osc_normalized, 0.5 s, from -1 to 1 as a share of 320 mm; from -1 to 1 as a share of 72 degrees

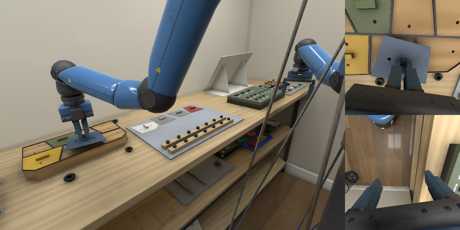R 456 -353 88, 0 0 -100, 74 67 0, 94. L 333 609 80, 0 0 -100, 29 -96 0, 12. Base. Camera -266 372 364, 92 -13 -38, -17 -98 -6

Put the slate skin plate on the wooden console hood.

[0.000, 0.000, 0.000, 0.000, 0.000, 0.000, -1.00, -0.010, 0.055, -0.026, -0.002, 0.000, 0.146, 1.00, 0.000, 0.000, 0.000]
